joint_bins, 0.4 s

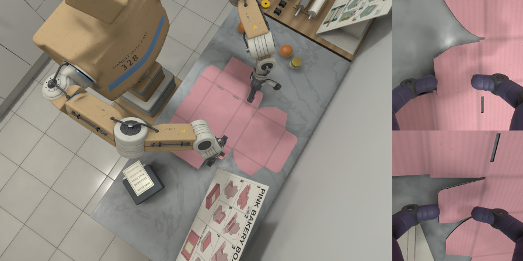R joints 107 6 -121 58 -58 24 58, 552 -137 36, 17 15 -97, -3 99 15, 35, tips 0 -28 132, 0 23 131. L joints 105 9 -115 58 -63 21 -126, 552 155 35, 17 -15 -97, -1 -99 15, 37, tips 0 23 131, 0 -31 133. Torso joints 453. Base. Camera 533 -279 1068, -10 16 -98, 84 55 0

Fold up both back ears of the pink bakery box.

132 125 144 123 130 138 132 49 128 131 128 128 128 128 133 122 140 121 131 141 131 44 128 128 128 128 133 126 128 128 128 128
